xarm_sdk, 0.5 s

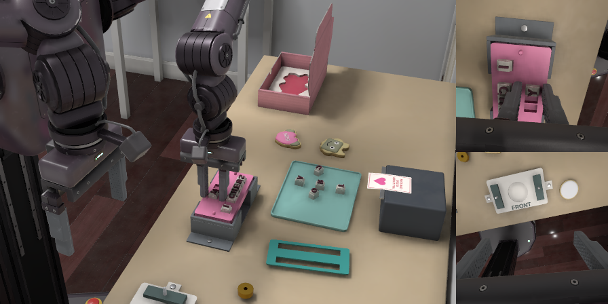R 364 -255 251, 0 0 -100, 0 -100 0, 110. L 375 75 60, 0 0 -100, -99 -12 0, 27. Base. Camera 796 -746 795, -35 74 -57, 90 43 0
right.set_servo_cartesian([363.6, -255.3, 250.9, -180.0, 0.1, -0.1])
right.set_gripper_position(850)
left.set_servo_cartesian([374.5, 75.1, 59.9, -179.9, -0.1, -83.0])
left.set_gripper_position(206)
base.move(0.0, 0.0, 0.0)

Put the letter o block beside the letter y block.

right.set_servo_cartesian([363.2, -255.7, 251.1, -180.0, 0.1, -0.1])
left.set_servo_cartesian([392.4, 89.9, 91.6, -180.0, 0.0, -77.0])
base.move(0.0, -0.1, 0.0)
